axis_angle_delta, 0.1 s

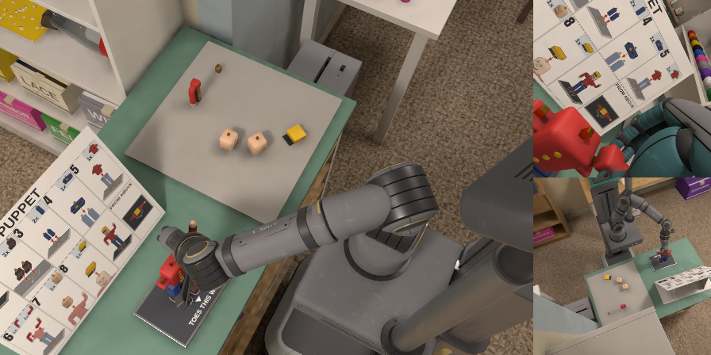R 403 232 201, -2 -23 -97, 98 -19 2, 18, tips 12 23 105, 17 53 106, 3 53 105. Base. Camera 124 475 1198, 18 -41 -89, -88 -47 3

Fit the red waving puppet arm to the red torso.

position: 0.0 0.2 -0.7; rotation: -0.70 0.05 0.71 0.5; gripper: 0.3; thumb: 0.1 0.5 -0.1; index: 0.0 -0.3 -0.1; middle: 0.1 -0.2 -0.1
base: 0.0 0.0 0.0
